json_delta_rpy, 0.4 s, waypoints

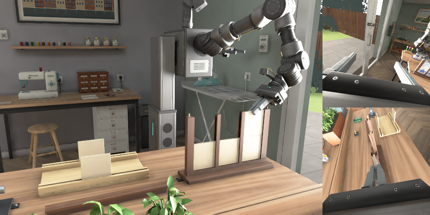R 3 -713 229, -77 -2 -64, -2 100 -1, 7. L 443 16 439, 44 -89 -12, -90 -44 -4, 110. Base. Camera -648 -1507 461, 32 92 -22, 94 -33 0

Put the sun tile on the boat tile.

{"right": {"position": {"x": 0.1, "y": -0.2, "z": -0.2}, "rotation": {"roll": 0.0, "pitch": 0.0, "yaw": -0.1}, "grip": 0.40}, "left": {"position": {"x": -0.2, "y": 0.1, "z": 0.1}}, "base": {"forward": 0.1, "left": 0.0, "turn_left": 0.0}}
